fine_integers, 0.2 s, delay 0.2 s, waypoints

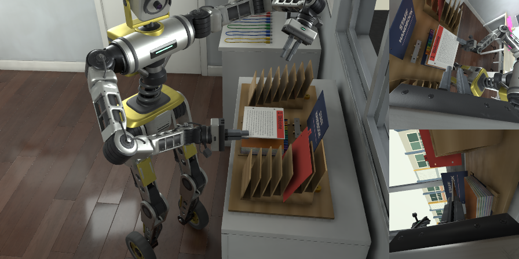R 425 82 967, 70 71 -1, 6 -7 -100, 3. L 382 338 1157, 3 -71 -70, -67 -54 52, 14. Base. Camera 1175 -778 1894, -60 51 -62, 67 74 -5
42517,8201,96724,-15276,5488,-6780,297,38207,33836,115710,22332,-8412,3854,1414,0,0,0

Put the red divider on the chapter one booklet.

42470,8175,95686,-15222,5477,-6773,37,42247,31070,115170,22262,-8395,4792,1414,1,-2,3
